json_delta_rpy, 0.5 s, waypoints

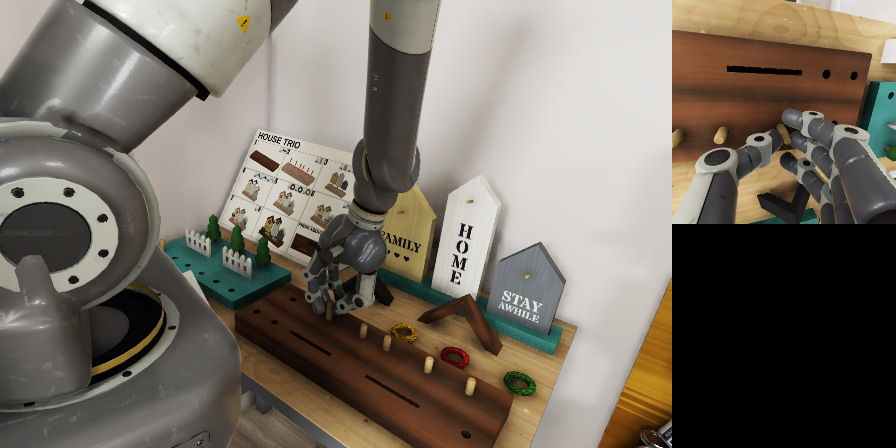R 465 178 78, -8 24 -97, -24 94 25, 7, tips 0 -14 175, 30 6 176, 0 16 179, -30 6 176. Base. Camera 41 -315 492, 60 71 -38, 78 -62 8

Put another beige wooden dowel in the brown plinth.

{"arm": {"position": {"x": 0.6, "y": 0.2, "z": -6.5}, "rotation": {"roll": 0.0, "pitch": -0.1, "yaw": 0.0}, "grip": 0.00, "thumb": {"thumb_x": 0.0, "thumb_y": 7.2, "thumb_z": -2.8}, "index": {"index_x": 0.0, "index_y": -0.2, "index_z": 0.0}, "middle": {"middle_x": 0.0, "middle_y": -10.9, "middle_z": -3.9}, "ring": {"ring_x": 0.0, "ring_y": -0.2, "ring_z": -0.1}}, "base": {"forward": -0.1, "left": 0.0, "turn_left": 0.0}}
